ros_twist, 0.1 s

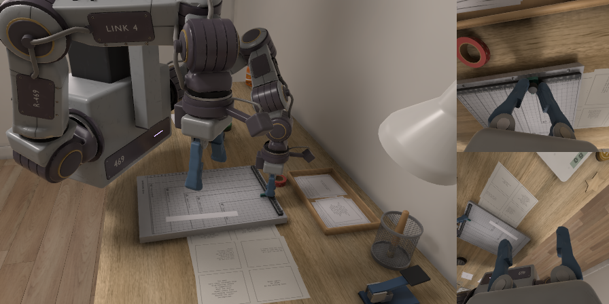R 358 -219 1043, 0 0 -100, 0 -100 0, 72. L 385 115 802, 0 0 -100, 21 -98 0, 13. Base. Camera 544 -619 1317, -31 82 -49, 92 38 5

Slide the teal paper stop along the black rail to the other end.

right_twist: {linear: {x: 0.000, y: 0.000, z: 0.000}, angular: {x: 0.00, y: 0.00, z: 0.00}}
right_gripper: {position: 0.072}
left_twist: {linear: {x: 0.000, y: 0.000, z: -0.010}, angular: {x: 0.00, y: 0.00, z: 0.00}}
left_gripper: {position: 0.009}
cmd_vel: {linear: {x: 0.000, y: 0.000}, angular: {z: 0.00}}
